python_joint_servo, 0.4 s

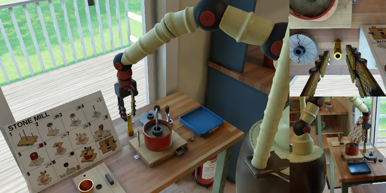R joints -53 36 26 67 0 51 30, 459 559 136, 0 0 -100, -38 92 0, 42. Torso joints 262. Camera -508 666 892, 81 -16 -56, -23 -97 -5
arm.servo_j([-0.917, 0.625, 0.451, 1.169, -0.003, 0.884, 0.524])
arm.gripper.move(0.042)
torso.move(0.262)

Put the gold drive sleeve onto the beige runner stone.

arm.servo_j([-0.915, 0.677, 0.475, 1.155, 0.002, 0.821, 0.520])
